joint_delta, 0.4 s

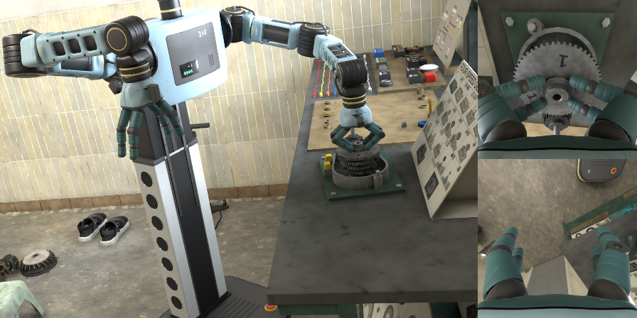R joints 7 108 2 106 -70 94 106, 388 -439 314, 0 0 -100, 0 100 0, 112, tips 19 -66 131, 19 66 131, -19 66 131, -19 -66 131. L joints 75 18 -85 63 -103 84 -98, 566 100 90, 0 0 -100, -80 -60 0, 28, tips 19 22 108, 19 -22 108, -19 -22 108, -19 22 108. Torso joints 779. Base. Camera 1253 -1115 677, -63 68 -37, 77 62 -16

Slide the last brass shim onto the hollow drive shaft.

R502500499500500501500500 L518511508523509522510504t500502501i500498501m500498501r500501500 B500500500
